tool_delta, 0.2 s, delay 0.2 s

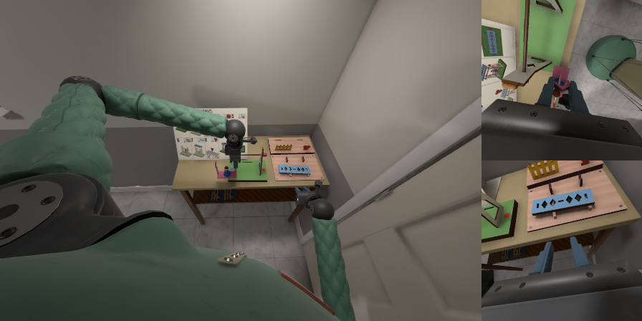R 315 756 396, -3 64 77, 100 0 3, 33. L -25 632 477, 0 100 0, 3 0 -100, 28. Base. Head 23 52. Camera 818, 0 79 61, 100 0 0

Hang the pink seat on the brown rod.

R500500500 L586504493500500502491 B500500500 E499500
